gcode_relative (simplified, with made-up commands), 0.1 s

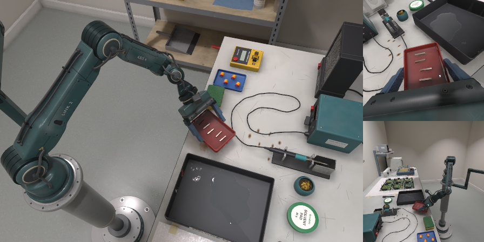R 524 -37 59, 22 -71 -67, -95 -30 0, 99. Camera 286 -428 892, 17 48 -86, 90 -43 -7

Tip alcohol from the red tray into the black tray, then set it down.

G91 G1 X1.8 Y3.1 Z-8.6 A0.0 B0.0 C0.0 S95.6
